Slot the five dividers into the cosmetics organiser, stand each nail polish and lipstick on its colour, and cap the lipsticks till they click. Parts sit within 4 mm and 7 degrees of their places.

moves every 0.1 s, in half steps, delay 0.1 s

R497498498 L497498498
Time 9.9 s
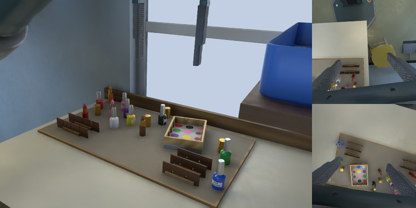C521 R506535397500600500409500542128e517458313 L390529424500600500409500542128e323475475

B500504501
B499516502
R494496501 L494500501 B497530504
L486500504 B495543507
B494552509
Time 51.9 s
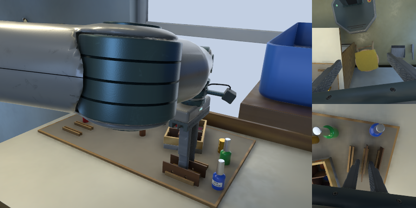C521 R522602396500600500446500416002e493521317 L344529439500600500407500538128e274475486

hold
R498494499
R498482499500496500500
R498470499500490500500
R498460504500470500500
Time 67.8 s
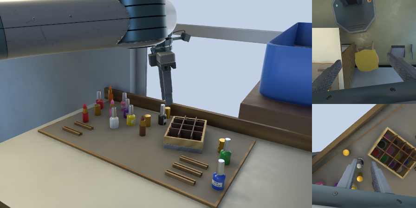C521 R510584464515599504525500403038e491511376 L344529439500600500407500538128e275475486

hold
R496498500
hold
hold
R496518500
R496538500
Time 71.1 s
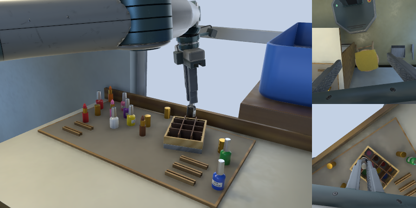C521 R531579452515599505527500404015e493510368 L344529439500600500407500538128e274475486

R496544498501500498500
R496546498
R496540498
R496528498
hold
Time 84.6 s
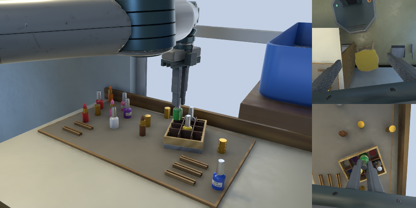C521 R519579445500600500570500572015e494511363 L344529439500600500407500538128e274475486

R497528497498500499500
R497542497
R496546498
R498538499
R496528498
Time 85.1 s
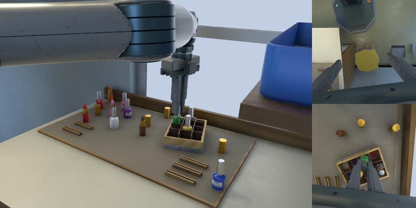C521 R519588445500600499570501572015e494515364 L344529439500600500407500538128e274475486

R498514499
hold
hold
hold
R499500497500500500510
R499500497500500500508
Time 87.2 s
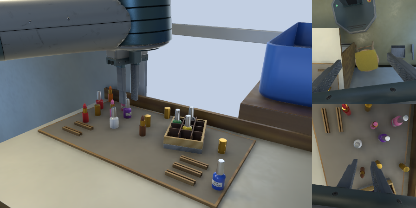C521 R474582454501600500570499572038e492511372 L344529439500600500407500538128e275475486

R453518507
hold
hold
hold
hold
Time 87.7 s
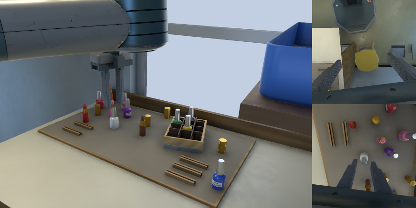C521 R467585455500600500570500572038e492512374 L344529439500600500407500538128e275475486

R496518498
R496538498
R496546498e499516508
R498536499
R498520499
hold
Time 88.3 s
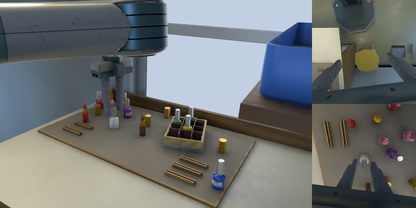C521 R467593455500600500570500572038e492514375 L344529439500600500407500538128e275475486

hold
hold
R498498499500500500462
hold
hold
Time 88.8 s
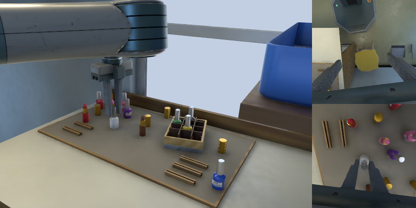C521 R467594455500600500570500572015e492515375 L344529439500600500407500538128e275475486

hold
R499484497
R500462496
R514434489
R538414475
R565412459
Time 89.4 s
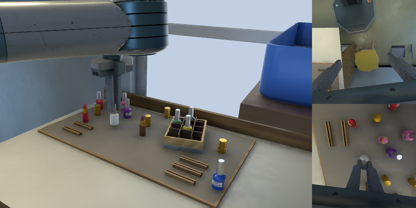C521 R469585454500600500570500572015e492511372 L344529439500600500407500538128e275475486

R586424447
R599442437e512486431
R607456434e511492428
R609468433e508496433
R613478430
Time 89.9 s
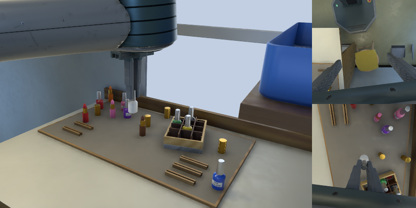C521 R488573442500600500570500572015e495509356 L344529439500600500407500538128e275475486

R612492432
R610508431
R592528443
R563544458
R532542477
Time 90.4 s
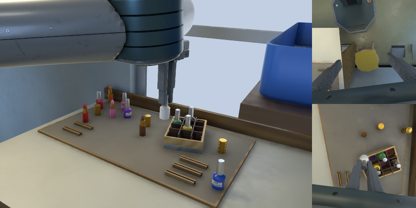C521 R512574429499600500570500572015e496512344 L344529439500600500407500538128e274475486

R511526490
hold
R498498499
hold
hold
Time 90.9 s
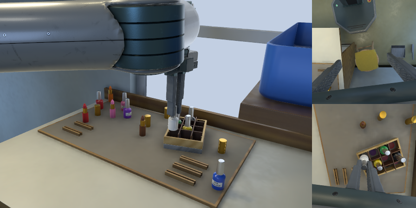C521 R515579427500600500570500572015e496513343 L344529439500600500407500538128e274475486

R498512499
R498528499
R498544499
R498548499
R498540499
R496528498
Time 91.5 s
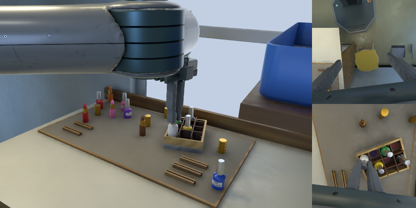C521 R515587427500600500570500572015e496516344 L344529439500600500407500538128e274475486

R496512498
hold
hold
hold
R498500499500500500510
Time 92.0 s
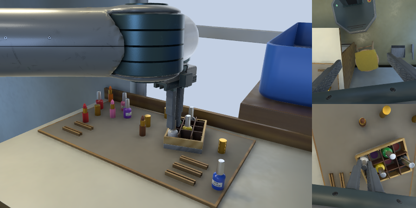C521 R515590427500600500570500572015e496517343 L344529439500600500407500538128e274475486

R498500499500500500508
hold
hold
R496484498
R496462498e499482506
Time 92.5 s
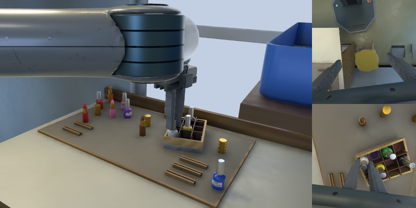C521 R515590427500600500570500572023e496517343 L344529439500600500407500538128e274475486

R501438494
R506422483499500497500
R520430456495500496515
R536454424494500495500
R551484398492500494500
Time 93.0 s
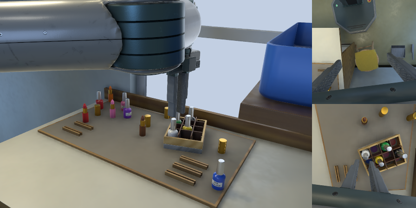C521 R518577420502600498570500572038e496513339 L343529439500600500407500538128e274475486

R557504388493500492500
R559514384493500492500
R559518384493500492500
R558520386491500491500
R557522388491500491500
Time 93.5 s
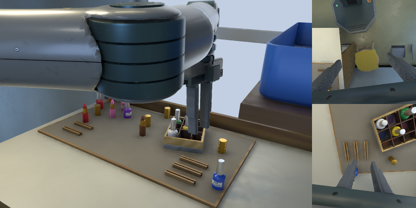C521 R532580396508599493570500572038e494517322 L344529439500600500407500538128e274475486

R550524400493500492500
R541524420
R527518446497500497500
R513510471
hold
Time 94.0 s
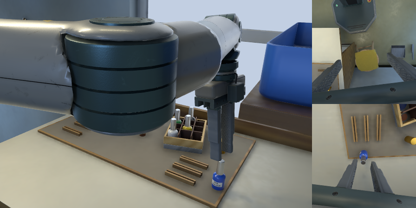C521 R540585380511599490570500572038e492520312 L344529439500600500407500538128e274475486

hold
hold
R496518500
R494536499
R494544499
R496536500
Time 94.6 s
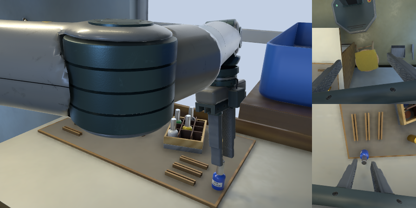C521 R540590379511599489570500572038e491520312 L344529439500600500407500538128e274475486

R496522498
hold
hold
R498496499
R498496499500500500462
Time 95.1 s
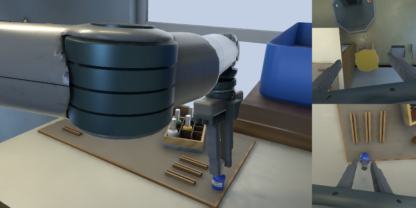C521 R540593379511599489570500572038e491521312 L344529439500600500407500538128e274475486

hold
hold
hold
R497494501
R493482510
R488468526
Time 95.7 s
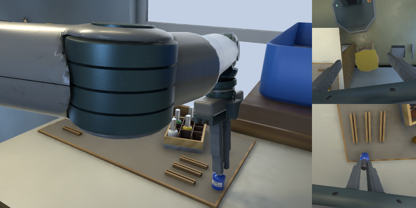C521 R540592380511599489570500572015e492520312 L344529439500600500407500538128e274475486

R478456554
R471452579
R464454598e517476580
R461456605e516470591
R458460608
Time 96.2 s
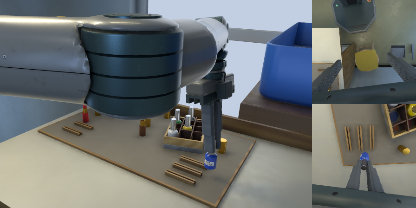C521 R535584394511599489570500572015e495517325 L344529439500600500407500538128e274475487

R458460608
R458466608
R461472605
R467490588
R474504563
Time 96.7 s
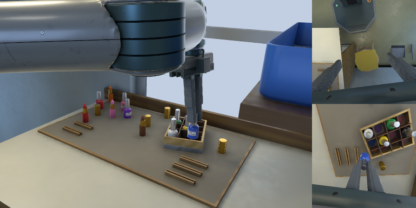C521 R526577418511599489570500572015e496512345 L344529439500600500407500538128e274475486

R485508533
hold
R497498501
hold
hold
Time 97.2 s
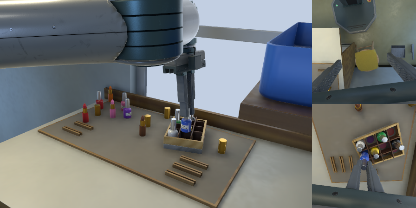C521 R524579424511599489570500572015e496512349 L344529439500600500407500538128e274475486

R496512500498500499500
R496530498497500501500
R496544498
R498546499
R498538499
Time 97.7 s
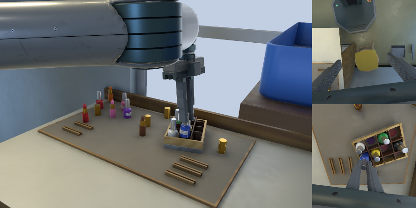C521 R524586424510599488570502572015e496514350 L344529439500600500407500538128e274475486

R498526499
R496514498
R496504498
hold
hold
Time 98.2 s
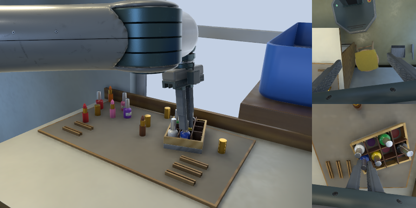C521 R524589424511599488570501572015e496515350 L343529439500600500407500538128e274475486

R496500498499500502510
R496500498500500500508
hold
hold
R498492499
R498474499
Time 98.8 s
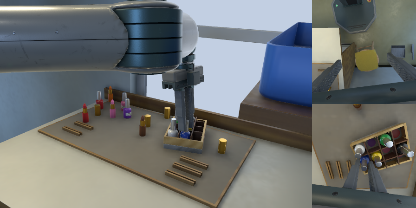C521 R524590424511599488570501572023e496515350 L344529439500600500407500538128e274475486

R497450501501500498500
R495424502503500499500
R490412508503500499515
R465422533504500502500e496466529
R440448561503500503500e494474552
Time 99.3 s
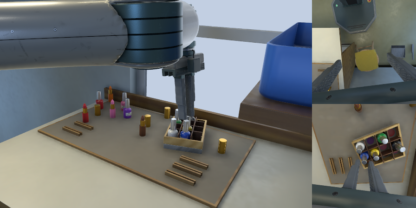C521 R522575426511599490570500572038e496511350 L344529439500600500407500538128e274475486

R421476583505500504500e492480567
R415496591506500507500
R412510592506500507500
R412516592506500507500
R410520591506500505500
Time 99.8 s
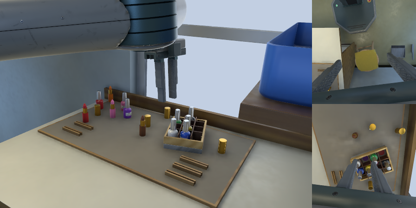C521 R507574444507600493570500572038e494508365 L344530439500600500407500538128e275475486

R410522591506500505500
R410524591506500505500
R413526590507500508500
R413526590507500508500e471508583
R417528586506500505500
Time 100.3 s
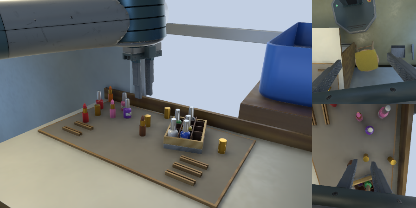C521 R488580464502600497570500572038e489511382 L344529439500600500407500538128e275475486

R430526572505500502500
R447524553
R469514530
hold
R495498502
